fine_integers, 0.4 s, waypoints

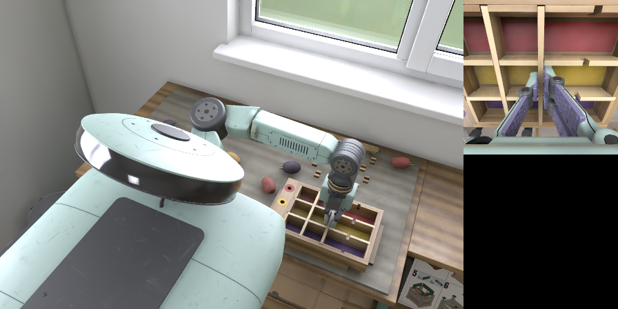R 550 -216 46, 0 0 -100, 1 -100 0, 6. Base. Camera -219 -288 1014, 64 31 -70, 44 -90 0
55023,-21621,4642,31409,124,1,590,0,0,0

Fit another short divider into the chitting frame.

55115,-21676,4199,31402,128,18,10,-5,5,0
